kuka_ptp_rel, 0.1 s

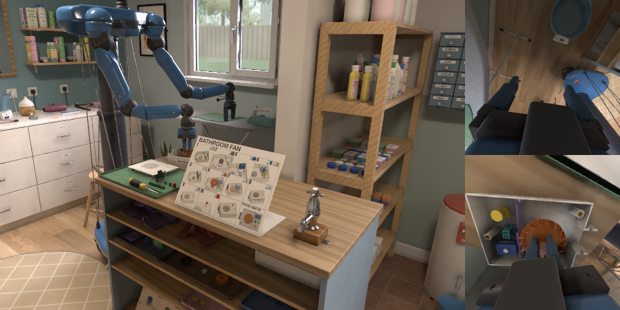R joints -22 14 82 0 -96 88, 492 -48 68, 0 0 -100, -91 -41 0, 17. L joints 53 26 73 0 -100 -53, 392 624 121, 0 0 -100, 0 -100 0, 94. Torso joints 833. Base. Camera 1594 -1594 639, -45 84 -30, 88 47 2

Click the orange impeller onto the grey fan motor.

R: PTP_REL {A1 -0.08, A2 -0.08, A3 -0.97, A4 0.00, A5 1.05, A6 0.09}
R: GRIP(0.0)
